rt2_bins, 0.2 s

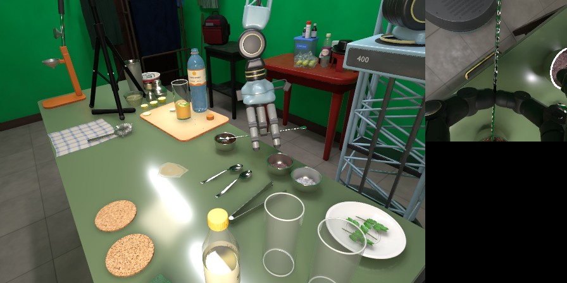R 475 -175 54, 1 22 -97, 62 77 18, 0, tips 0 -12 159, 30 95 176, 0 7 160, -30 95 176. Camera 1013 353 475, -47 -72 -51, -82 57 -7

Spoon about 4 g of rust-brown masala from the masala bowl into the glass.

0 129 127 131 127 127 128 255 128 128 128 128 128 128 128 128 128 128 128 128
